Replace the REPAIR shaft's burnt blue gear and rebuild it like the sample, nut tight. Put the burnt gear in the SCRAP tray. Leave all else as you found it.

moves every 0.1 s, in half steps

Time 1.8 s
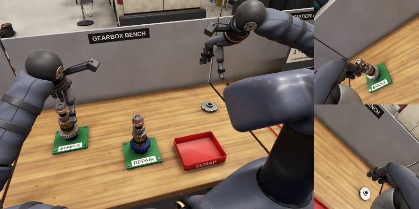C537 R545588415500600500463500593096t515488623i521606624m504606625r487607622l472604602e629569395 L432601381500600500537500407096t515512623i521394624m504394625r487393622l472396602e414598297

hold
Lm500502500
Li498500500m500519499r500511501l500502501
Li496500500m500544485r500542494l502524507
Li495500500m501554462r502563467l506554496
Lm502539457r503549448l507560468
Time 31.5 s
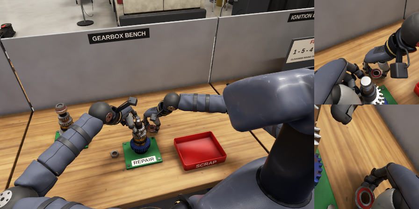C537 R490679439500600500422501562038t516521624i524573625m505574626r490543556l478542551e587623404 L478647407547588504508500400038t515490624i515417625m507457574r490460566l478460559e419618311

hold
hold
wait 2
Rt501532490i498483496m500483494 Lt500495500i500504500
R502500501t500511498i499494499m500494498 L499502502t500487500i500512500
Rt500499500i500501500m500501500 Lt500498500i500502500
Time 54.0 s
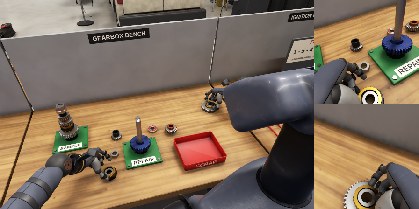C537 R566678480457589482463500593030t516516610i515577611m506545563r489543556l478542551e633630396 L449671377547588504508500400049t515497624i515410625m507457575r490460566l478460560e414615273

R500494500t500499503i500501503
R500492500t500498505i500503505
R500484500t499498507i500504507
R497476496t500495509i500507510m500499503r500499502l500499501
R482464483502496501500t500485510i500516509m500499507r501496504l501498505
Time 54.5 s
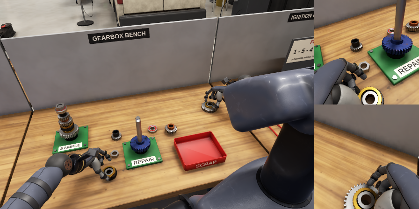C537 R566675480457589483463500593037t515512618i515584621m506544563r489543556l478542551e634628396 L449671377547588504508500400049t515497624i515410625m507457575r490460566l478460560e414615273

R462456469500494500500t500480506i500518504m500498507r500499505l500499503e512480502
R440458452500492500500t502483502i500513500m500500506r500499503l501499505e507482504
R423466441500488500500t500491499i500506499m500500505r500501504l501499504e500486504
R415476434499486502500l501499504
R415480434499484502500r500500503
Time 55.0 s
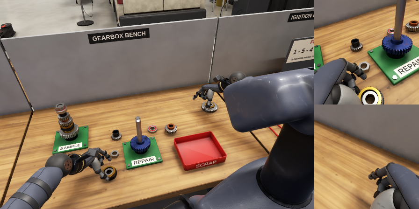C537 R549665467458588479455500589068t516490624i515604624m506543573r490541563l479539558e635625396 L449671377547588504508500400049t515497624i515410625m507457575r490460566l478460560e414615273

R414484431500482500500t499499500r500500502
R414484431500482500500
R414488431498482499500r500499501
R415490434498482499500r500499501
R413492433500482500500e456500515
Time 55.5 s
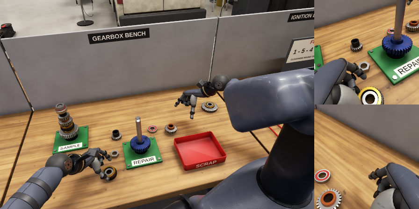C537 R528662450462589473442500582069t515490624i515604624m506543574r490540565l479539559e626626400 L449671377547588504508500400049t515497624i515410625m507457575r490460566l478460560e414615273

R414494431500482500500e454500514
R414494431499482502500e448504513
R415496430499482502500
R415498430500484500500
R415502430500484500500
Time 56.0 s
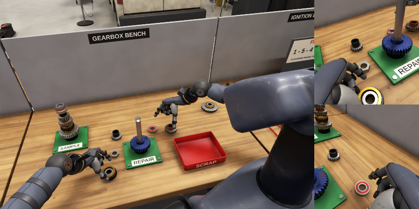C537 R502660429468588466428500570069t515489623i515604624m506543574r490540566l479539559e611627403 L449671377547588504508500400049t515497624i515410625m507457575r490460566l478460560e414615273

R415506430500486500500
R420510433500488500500
R437514444500492500500e449506498
R456516459500494500500e465502497
R480510478
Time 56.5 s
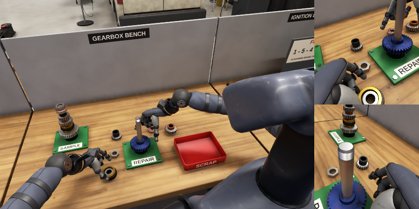C537 R484663414471588463422501563069t515489623i515604624m506543574r490540566l479539559e596629403 L449671377547588504508500400049t515497624i515410625m507457575r490460566l478460560e414615273

R493504492
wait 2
R502500501
hold
R502500501
R502500501
hold
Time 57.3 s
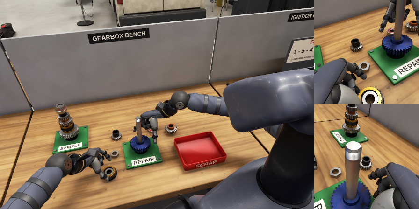C537 R483664413471588463422501562069t515489623i515604624m506543574r490540566l479539559e595629403 L449671377547588504508500400049t515497624i515410625m507457575r490460566l478460560e414615273

R502500501
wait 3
Ri500501500
Rt500499500i500502500
hold
Rt500499500
Ri500501500
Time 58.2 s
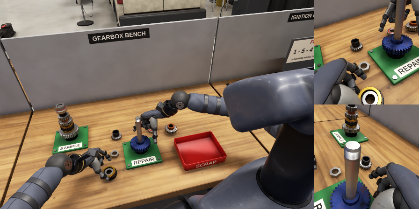C537 R483664413471588463422501562070t515489623i515605624m506543574r490540566l479539559e596630403 L449671377547588504508500400049t515497624i515410625m507457575r490460566l478460560e414615273

hold
hold
hold
R492510489t500512501i500492501
R484522480t500516501i500489501
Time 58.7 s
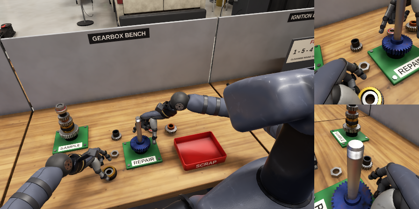C537 R482665412471588463422500562066t515491624i515603625m506543574r490540566l479539559e595630403 L449671377547588504508500400049t515497624i515410625m507457575r490460566l478460560e414615273

R480526474t500514501i500488501
R483522477t500512500i500487500
R490514485t501508501i500493501
Rt504523500i502479501m500500498r500500498l500500498
Rt505538496i503465498m500500497r500500497 L500500500
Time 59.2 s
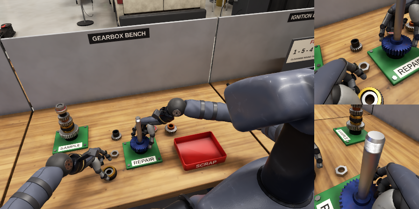C537 R479669408471588463422500562053t513501624i515594625m506543572r490540565l479539558e592632402 L449671377547588504508500400049t515497624i515410625m507457575r490460566l478460560e414615274

Rt506543494i504459496m500500497r500500497l501500497
Rm500500497r500500497
Rm500500497r500500497l501501498
R494500494m500500497r500500497l501501498 L498500499
R494496494m500500497r500500497l500500498
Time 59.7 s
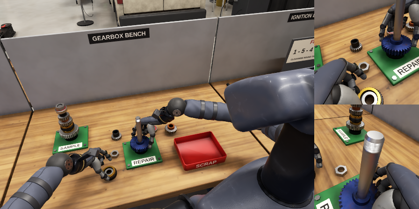C537 R480669408472589463422501562051t513502624i516594625m506543568r490540560l479540555e593632402 L449671377547588504508500400049t515497624i515410625m507457575r490460566l478460560e414615274

R494486494m500500497l500500498
R495474493m500500497r500501498l500500498
R494460494
R496450495t509541494i502459495m500501498r500501498l500501499
R496446495
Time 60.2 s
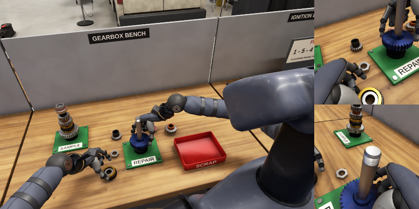C537 R479663408472589463422501562052t512502624i513593625m506544564r490541557l479541552e592630403 L449671377547588504508500400049t515497624i515410625m507457575r490460566l478460560e414615273

R496446495
R496448495t508542494i505460496m500501499r499501499l500501499
R496448495
R496446495
R496446495
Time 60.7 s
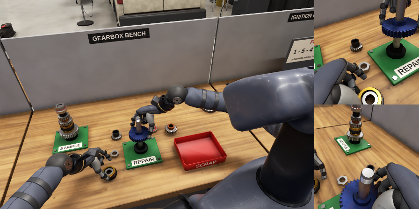C537 R480654408472589463422501562052t513502624i512593625m506545562r490542556l478542551e592626404 L449671377547588504508500400049t515497624i515410625m507457575r490460566l478460560e414615273

R496446495
R496446495e496470507
R496446495
R496446495t506542494r500501500
R496446495
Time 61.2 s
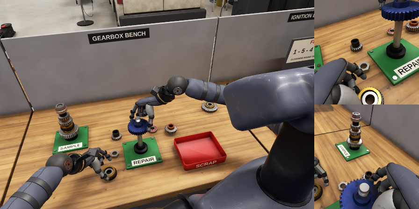C537 R480644408472589463422501562052t513502624i512593625m506545562r490542556l478542551e591620405 L449671377547588504508500400049t515497624i515410625m507457575r490460566l478460560e414615273

R496446495
R496446495
R496446495
R496438495
R500432496
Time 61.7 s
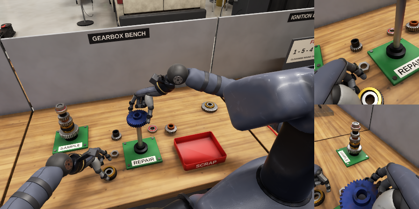C537 R479633408472589463422501562052t512502624i512593625m506545562r490543556l478542551e589615406 L449671377547588504508500400049t515497624i515410625m507457575r490460566l478460560e414615273

R517446493
R544472494t504542494
R575496495e572506505
R593512495e595514501
R599526494t502541494i505460496e599522494
